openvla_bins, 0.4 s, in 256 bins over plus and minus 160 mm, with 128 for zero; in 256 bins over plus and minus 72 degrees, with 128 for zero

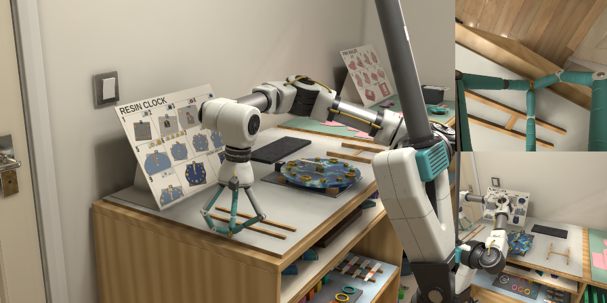R 6 212 1262, -8 96 27, -82 -21 53, 7, tips 0 -8 166, 9 5 168, -10 5 167. Base. Camera 1418, 0 -95 -30

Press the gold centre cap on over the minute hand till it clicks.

146 77 138 128 128 128 0 128 127 129 129 129 129 127 129 128 128 128 128
